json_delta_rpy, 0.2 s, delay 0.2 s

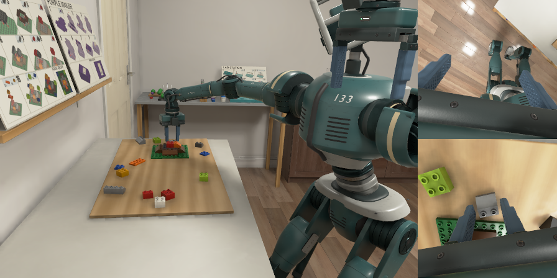R 260 -770 839, -1 -1 -100, -100 6 1, 40. L 325 273 1236, 0 0 -100, 0 -100 0, 110. Base. Camera 826 656 1310, -45 -84 -29, -89 46 3

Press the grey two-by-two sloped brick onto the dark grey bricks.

{"right": {"grip": 0.16}}
